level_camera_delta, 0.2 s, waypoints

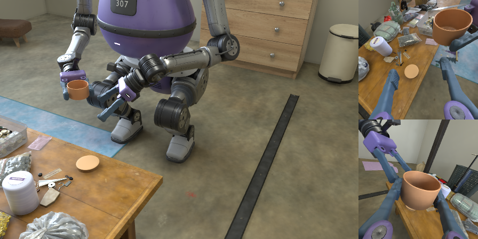R -327 547 1007, 40 7 -91, -91 -3 -41, 67. L -235 561 940, -77 62 -12, -20 -7 98, 94. Camera 753, 1 54 84, 100 -2 0

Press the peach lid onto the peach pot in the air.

R492496508499497496491 L506532484497495498500
